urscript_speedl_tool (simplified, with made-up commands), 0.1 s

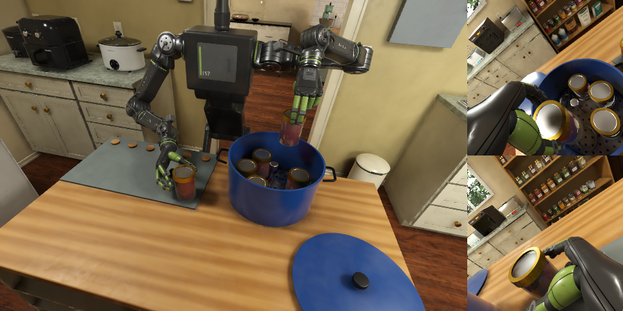R -144 520 557, 76 31 -58, -61 1 -79, 91, tips 15 -7 124, 24 97 127, 6 100 126, -10 41 65, -22 39 60. L 207 314 639, -1 100 0, 17 0 98, 64, tips 15 -7 124, 24 -86 125, 6 -86 125, -10 -43 56, -22 -42 51. Base. Camera 596, 3 60 80, 100 -5 0

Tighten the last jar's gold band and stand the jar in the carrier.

right: speedl(in_tool([0.009, -0.004, 0.028, 0.00, 0.00, 0.00]), a=5)
right: rq_move(13)
right: set_thumb([0.000, 0.000, 0.000])
right: set_index([0.000, 0.000, 0.000])
right: set_middle([0.000, 0.000, 0.000])
right: set_ring([0.000, 0.000, 0.000])
right: set_little([0.000, 0.000, 0.000])
left: speedl(in_tool([-0.010, -0.009, 0.171, -0.03, -0.03, -1.84]), a=5)
left: rq_move(127)
left: set_thumb([0.000, 0.000, 0.000])
left: set_index([0.000, 0.000, 0.000])
left: set_middle([0.000, 0.000, 0.000])
left: set_ring([0.000, 0.000, 0.000])
left: set_little([0.000, 0.000, 0.000])
set_base([0.000, 0.000, 0.00])
